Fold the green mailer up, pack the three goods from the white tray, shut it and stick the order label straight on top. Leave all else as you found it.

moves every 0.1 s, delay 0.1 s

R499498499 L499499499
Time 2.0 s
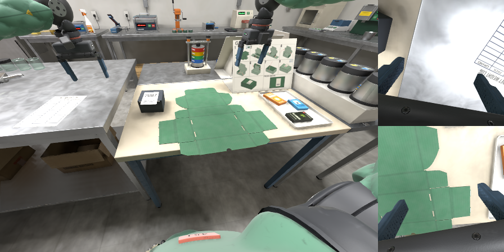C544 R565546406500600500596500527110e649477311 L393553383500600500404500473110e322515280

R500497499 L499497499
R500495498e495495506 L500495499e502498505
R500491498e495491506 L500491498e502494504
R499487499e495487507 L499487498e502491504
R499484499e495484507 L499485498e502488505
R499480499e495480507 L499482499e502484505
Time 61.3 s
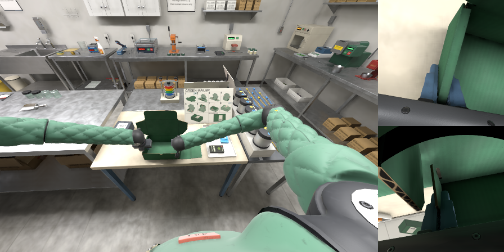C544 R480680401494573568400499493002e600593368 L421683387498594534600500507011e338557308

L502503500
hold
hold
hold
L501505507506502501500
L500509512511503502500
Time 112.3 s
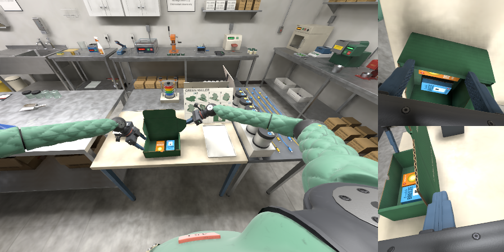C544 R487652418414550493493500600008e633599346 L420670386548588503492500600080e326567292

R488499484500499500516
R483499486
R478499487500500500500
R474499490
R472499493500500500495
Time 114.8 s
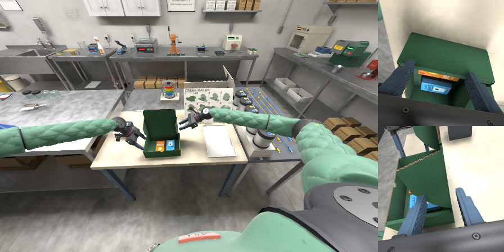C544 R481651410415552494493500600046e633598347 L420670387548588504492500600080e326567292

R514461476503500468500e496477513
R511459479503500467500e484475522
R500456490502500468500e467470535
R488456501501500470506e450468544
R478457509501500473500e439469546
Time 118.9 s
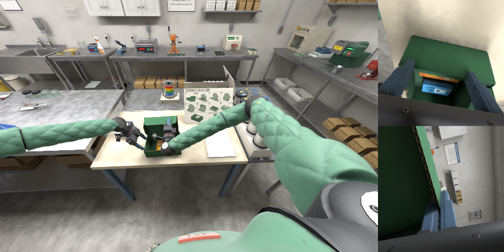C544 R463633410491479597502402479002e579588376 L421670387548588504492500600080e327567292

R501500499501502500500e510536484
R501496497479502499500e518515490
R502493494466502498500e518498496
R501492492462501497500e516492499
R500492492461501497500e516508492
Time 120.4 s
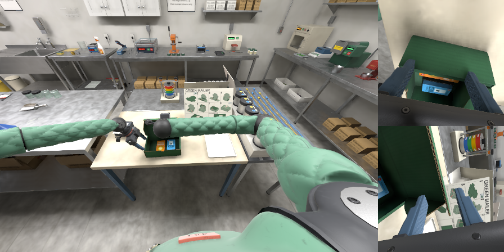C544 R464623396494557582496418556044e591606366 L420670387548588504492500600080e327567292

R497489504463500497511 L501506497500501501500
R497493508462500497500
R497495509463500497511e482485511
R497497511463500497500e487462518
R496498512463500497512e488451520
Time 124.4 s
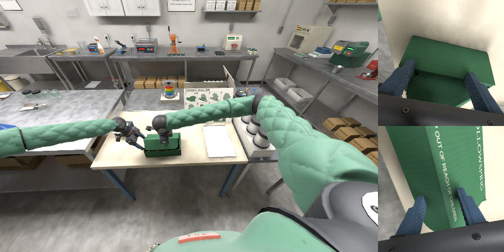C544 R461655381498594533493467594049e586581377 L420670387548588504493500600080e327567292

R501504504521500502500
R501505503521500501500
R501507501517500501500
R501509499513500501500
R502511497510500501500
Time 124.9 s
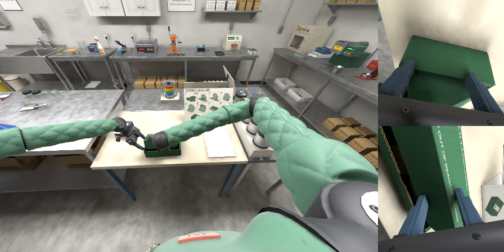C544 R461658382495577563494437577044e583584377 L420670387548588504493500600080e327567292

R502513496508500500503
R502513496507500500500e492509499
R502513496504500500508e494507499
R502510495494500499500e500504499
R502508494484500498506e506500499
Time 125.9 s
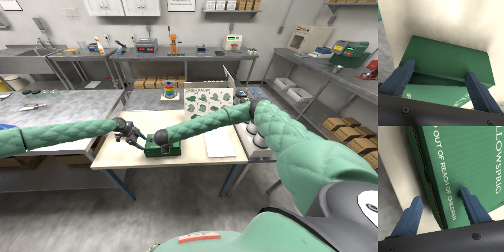C544 R462668376498594534492466594059e584588375 L420670387548588504493500600080e327567292

R501504497480500498500
R501505498486500499500
R500505499491500500500
R501505499495500500500
R501504499
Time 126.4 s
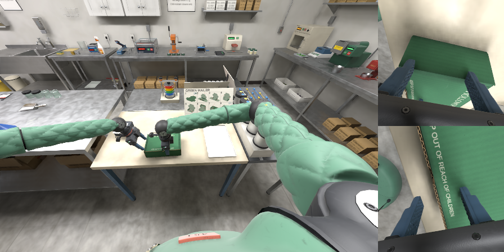C544 R462671375500600506492494600058e585589374 L420670386548588504493500600080e327567292

hold
hold
hold
L501486498500500502477
R501500500 L498467499502499502460e497484499
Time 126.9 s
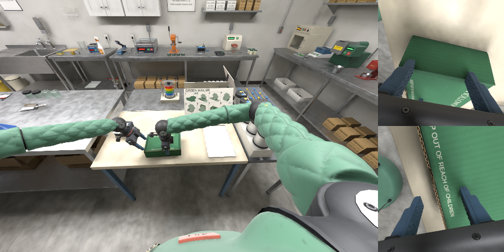C544 R462671375500600506492494600058e585590374 L420670386548588503493500600080e327567292

R502482501499497500500e499490503 L487459505511498504500e489476488
R504463503499493500495e503479505 L473465509520497507465e483477479
R507461509498483501500e506475505 L462476512526495510500
R510475515497473501491e510481502 L459488513529495510500e485490476
R512487518497471501500 L462496513528495509500e489502478
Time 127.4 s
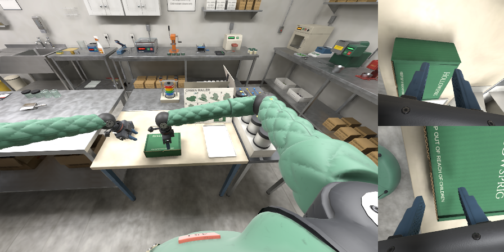C544 R464659378498600503474496596049e588581375 L407654391536587534488468594037e319555281

R510494517497474501500 L467500512524496508500
R509497516497477501496 L470502511522496508496
R509496514498478501500 L472503509521496507500
R509495513498478501500 L472503508521496507500
R509495512498479501496 L472504508520496507500e498542477
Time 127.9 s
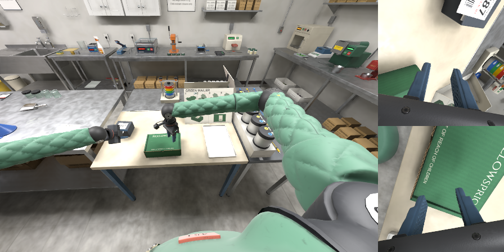C544 R469656387497600497432500574045e594576375 L390655397521568570490430571033e312565264

R509496512498479501500 L472507507520496506500e501540481
R509497512498480501500 L475509507520496506500e504541484
R509497513498480501496 L474512507519496506497e507543486
R510497513498479501500 L475515507518496506500e509543489
R509496512498479501500 L477518506518496506500e511542492
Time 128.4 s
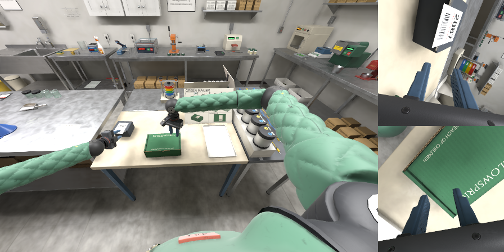C544 R473654394497600491409501542037e596573375 L375660402510541591496409541030e312584251

R509495513498478501497 L479519505517497506500e514544494
R511495516498474501500 L486513502511498504500e512533496
R513495518497471501500 L495506499e507517501
R510496513498479501500 Le504508505
hold
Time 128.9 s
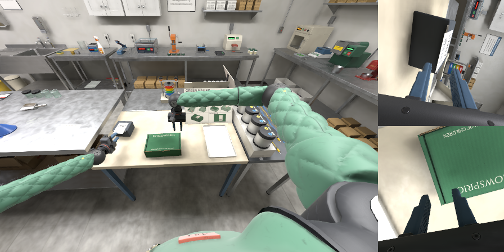C544 R478652403501599486400500496034e597570375 L367667404504523597501403523030e316599246

hold
hold
hold
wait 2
R502498499 L502498500
R502498499500499500500
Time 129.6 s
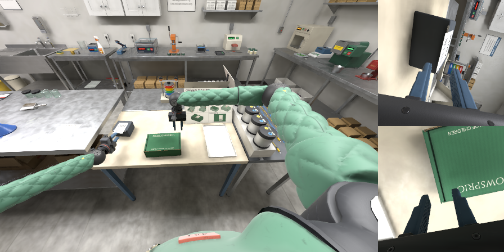C544 R479652404501599486400500493034e597570375 L367666404504523597501403523030e316599246

R502498499
hold
L501498499
L501499502501500500496
L502502511502500500500
L502505518502499500495
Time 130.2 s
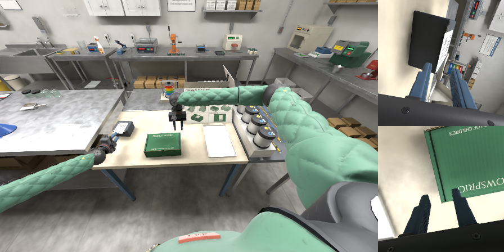C544 R479652403501599486400500492034e597570375 L367666404504522597501403522029e316600247

L501504520
L501502517e510508520
L501500511e508505516
L502499505e506504512
hold
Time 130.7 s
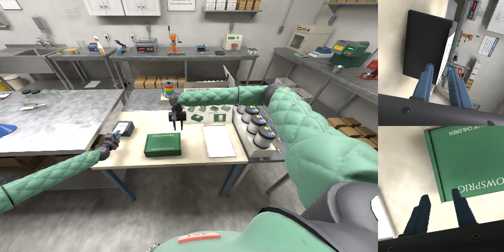C544 R479652403501599486400500492034e597570375 L367669413503521598501402521024e320604253

hold
hold
L501499500500500500476
hold
hold
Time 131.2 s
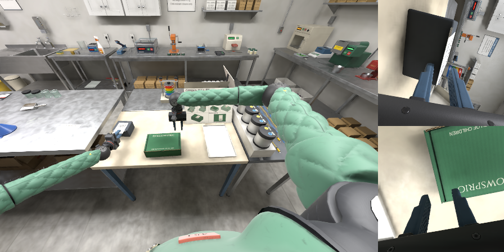C544 R479652403501599486400500492034e597570375 L368669414503521598501402521023e320604254

hold
hold
hold
L501502498499500500500
L501500498501500500500
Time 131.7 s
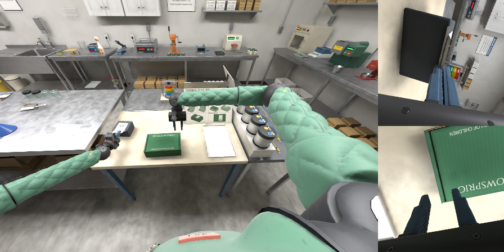C544 R479652404501599486400500492034e597570376 L367668414503519598501402519000e320605254

L500498496502500500500
L500495494504500500500
L500491490505500500500
L501488487505500500500
L501483489504500500500
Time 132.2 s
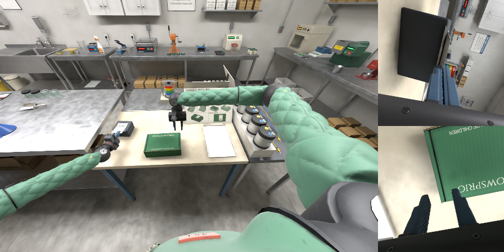C544 R479652403501599486400500492034e597570375 L367667412503512599501401512000e321608250

L501477491
L506472490
L517467486e493485499
L530469482500499500500e495488502
L542482482e502500508
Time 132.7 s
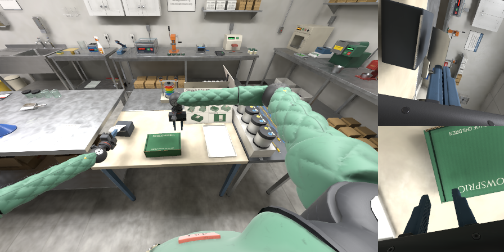C544 R479652403501599486400500492034e597570375 L370655406503509600500400509000e317603245

L550495484500499500500e508510515
L553499486500498500500e512516518
L552500486e513517519
L553500485500498500500e515518520
L552499485500498500500e516519520
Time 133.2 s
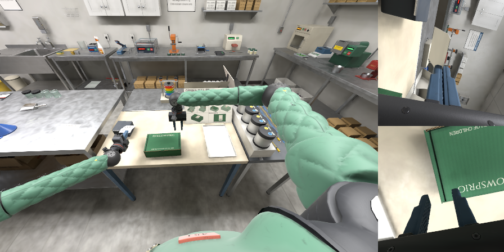C544 R479652404501599486400500492034e597570375 L395651397500510600500400510000e319606250

L554500484499498500500e519522521
L551499485e520523521
L551499485500499500500e522523522
L553500485500498500500e525525523
L552500485499498500500e527525523
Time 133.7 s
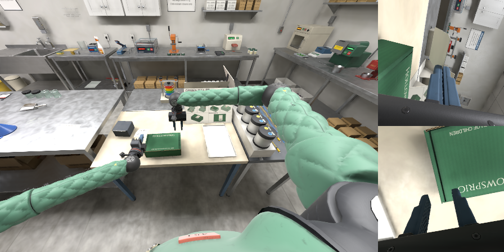C544 R479652403501599486400500492034e597570375 L423652389497510599500401510000e328617259

L552500484499498500500e529525523
L552499484500498500500e531526523
L550502486499498500500e533526522
L546511490497499500500e534525521
L537514494497499500500e529521517
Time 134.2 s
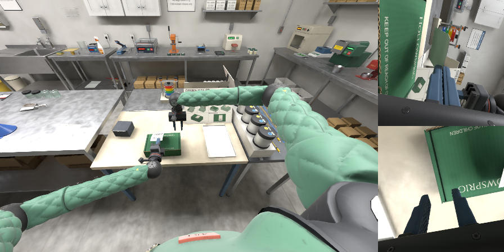C544 R479652403501599486400500492034e596570375 L451653381493512599499401512000e343631270

L519508497
L504501498
hold
hold
hold
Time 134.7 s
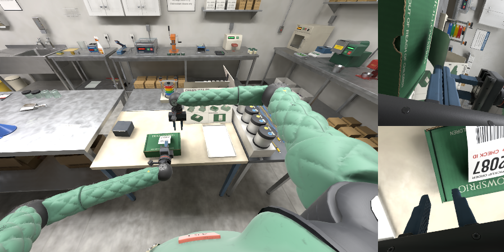C544 R478652403501599486400500492034e596570375 L460657380492515599499401515000e351636274

hold
L499499499
hold
L499498499
hold
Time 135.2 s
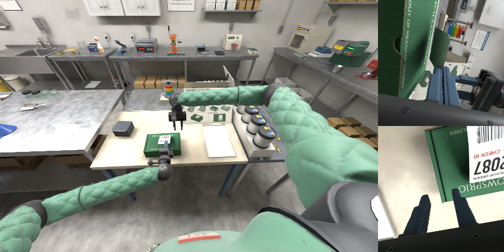C544 R478652403501599486400500492034e596570375 L460657380492515599499401515000e350636273

hold
R486503498 L500506500499500500500
R472508497e468508508 L500512501498500499500
R465510497e462509509 L499515501
R467510497e464510507 L498514500499500500500
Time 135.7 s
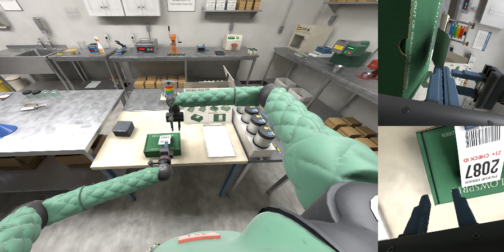C544 R472654403501599486400500492034e590571377 L460659381492516598499401516000e351637273

R469512496 L499512499
R474514497 L500508499
R479520497 L501506499
R486523499501501501500 L501502499
R493521498
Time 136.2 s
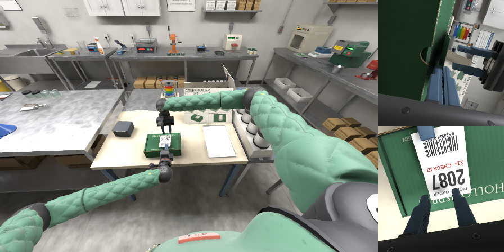C544 R458663402502599486400501492034e576577379 L460666381492517598499402517000e353639272

R499515499
R500508499 L501497499
R500504499 L501496499500500500510
hold
hold
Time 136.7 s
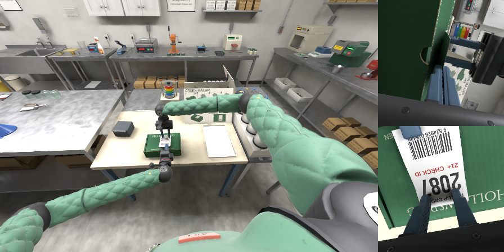C544 R455669402501599486400500493034e573581379 L460666381492517598499402517000e352639272

hold
R500504499 L500498498
L500498491
L501498481e496500495
Re494502501 L499501472496500500500e492499491
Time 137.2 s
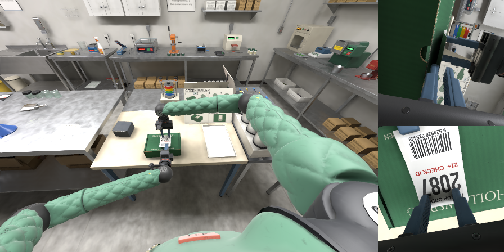C544 R455669403501599486400500493034e573581379 L460666380492517598499402517010e352639272

L495506469490500499500e489496489
L490516480482500498500
L487523494477500498500
L492518504485500499500
R501504498 L497510507494500500500
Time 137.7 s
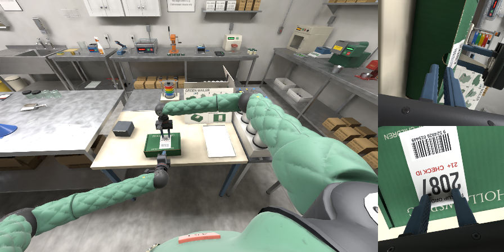C544 R455669403501599487400500493034e573580380 L456672369493540591496408540010e346636268

R501503492 L500503505
R502503485
R502503478
R503503473
R503503472 L500499501
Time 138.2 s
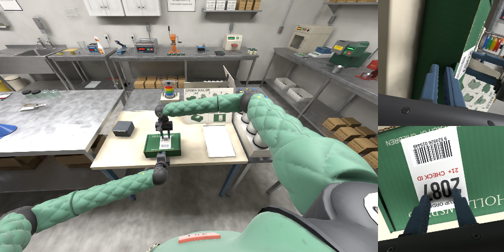C544 R456669398501599487400500493034e574580379 L455675370493545589496411545010e347635268

R503503473499500500500
R502503474
R502503477
R502503477e499504499
R502503478e498502500
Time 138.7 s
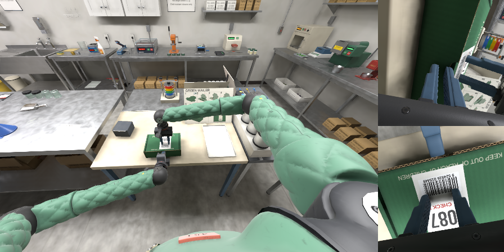C544 R456670386501599487400500493034e577582378 L455675371493545589496411545010e346635268

R502503480e498505499
R502503481
R502503487
hold
hold
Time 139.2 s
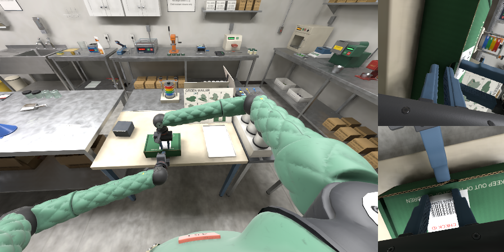C544 R457670378501599487400500493034e578582378 L455675371493545589496411545010e346635268

hold
R504480498499500500503 L494494486500500500511
R510460499499500500519 L486487473500500500533e482490485
R523454501 L475478476e474480483
R536462501500500500530 L468473488500500500540e471473485
